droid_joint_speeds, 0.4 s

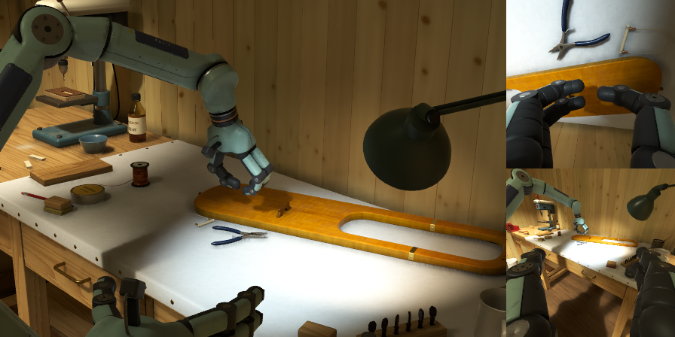R joints 12 16 -5 122 44 91 -76, 508 -110 238, 19 98 -8, 98 -19 -4, 152, tips 0 -92 177, 15 90 178, -15 90 178. L joints 52 25 24 81 -54 60 -68, 568 685 86, 22 21 -95, -82 57 -7, 18, tips 0 21 159, 15 -19 160, -15 -20 160. Torso joints 446. Camera 604 -884 664, -1 95 -32, 100 1 1

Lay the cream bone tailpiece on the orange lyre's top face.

[0.00, 0.00, 0.00, 0.00, 0.00, 0.00, 0.00, 0.00, 0.000, 0.000, 0.000, 0.000, 0.000, 0.000, 0.000, 0.000, 0.000, 0.29, -0.06, 0.05, 0.12, 0.28, 0.28, -0.72, 0.88, 0.000, 0.000, 0.000, 0.000, 0.000, 0.000, 0.000, 0.000, 0.000, 0.000]
